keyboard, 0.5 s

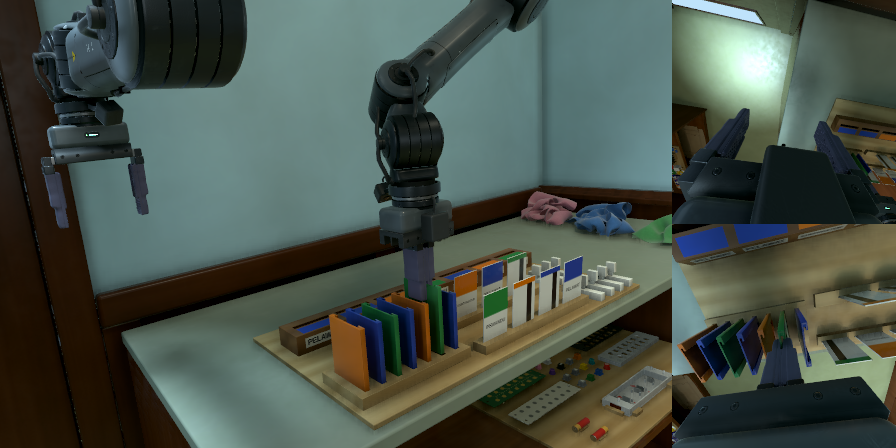R 98 237 651, 0 100 0, 82 0 57, 1. L -340 90 677, 0 100 0, 82 0 57, 94. Base. Camera 349, -2 20 98, 100 9 0

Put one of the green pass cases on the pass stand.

R> a30 r63 w67 e12 x1
